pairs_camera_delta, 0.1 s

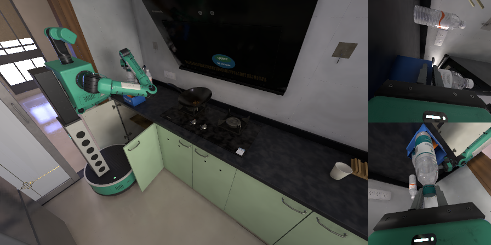R -520 -499 1449, -18 31 93, -97 11 -22, 30. L -614 -383 1766, 97 -17 16, -4 -78 -63, 14. Base. Camera 1687, -3 -78 -63

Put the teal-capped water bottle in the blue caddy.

R: position x=-37 y=-8 z=+9 rotation rx=+3.5 ry=+3.3 rz=-1.8 grip=-30 | L: position x=+0 y=+3 z=+2 rotation rx=-0.1 ry=-0.2 rz=+0.2 grip=-14 | base forward=+0 left=+0 turn_left=+0.0
